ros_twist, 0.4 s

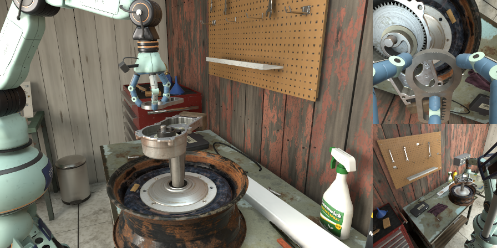R 456 -300 425, 0 0 -100, 4 100 0, 69, tips 0 -41 146, 33 20 146, -42 24 146. Base. Camera 275 -1110 610, 32 90 -30, 94 -34 -3

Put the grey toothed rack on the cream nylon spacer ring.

twist: {linear: {x: 0.038, y: -0.140, z: -0.018}, angular: {x: 0.00, y: -0.01, z: 0.53}}
gripper: {position: 0.054}
thumb: {thumb_x: 0.000, thumb_y: 0.000, thumb_z: 0.000}
index: {index_x: 0.000, index_y: 0.000, index_z: 0.000}
middle: {middle_x: 0.000, middle_y: 0.000, middle_z: 0.000}
cmd_vel: {linear: {x: 0.000, y: 0.000}, angular: {z: 0.000}}
